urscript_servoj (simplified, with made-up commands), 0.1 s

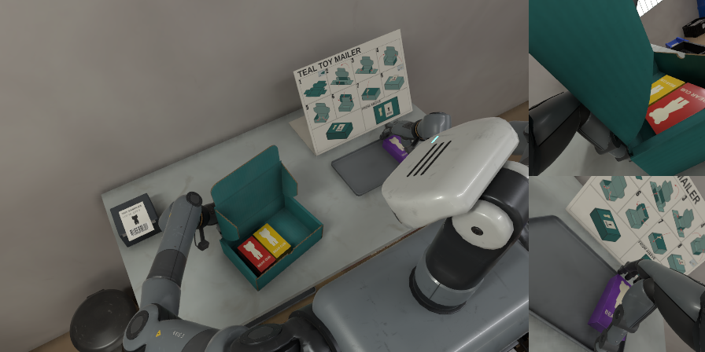R joints 35 76 -80 77 36 -11 57, 567 -514 37, 1 -10 -100, 100 2 0, 96, tips 17 -21 117, 30 115 119, 6 116 119, -19 116 116. L joints 39 38 -49 73 107 -51 -67, 575 83 55, -3 -28 -96, -21 94 -27, 85, tips 17 4 124, 28 -97 125, 6 -97 125, -13 -41 67. Torso joints 747. Base. Camera -31 251 1074, 56 -25 -79, -48 -87 -7
right: servoj([0.6035, 1.3231, -1.3923, 1.3413, 0.6209, -0.1843, 0.9922])
right: rq_move(0)
right: set_thumb([0.017, -0.021, 0.117])
right: set_index([0.030, 0.115, 0.119])
right: set_middle([0.006, 0.116, 0.119])
right: set_ring([-0.019, 0.116, 0.116])
left: servoj([0.6768, 0.6662, -0.8632, 1.2667, 1.8592, -0.8979, -1.1654])
left: rq_move(29)
left: set_thumb([0.017, 0.004, 0.124])
left: set_index([0.028, -0.097, 0.125])
left: set_middle([0.006, -0.097, 0.125])
left: set_ring([-0.013, -0.041, 0.067])
set_torso([0.747])
set_base([0.000, 0.000, 0.0000])

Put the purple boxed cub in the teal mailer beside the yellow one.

right: servoj([0.5872, 1.3016, -1.3780, 1.3174, 0.6064, -0.1796, 0.9944])
right: set_middle([0.006, 0.116, 0.120])
left: set_thumb([0.017, 0.004, 0.123])
left: set_index([0.029, -0.098, 0.124])
left: set_middle([0.006, -0.097, 0.124])
set_base([0.000, 0.000, 0.0003])
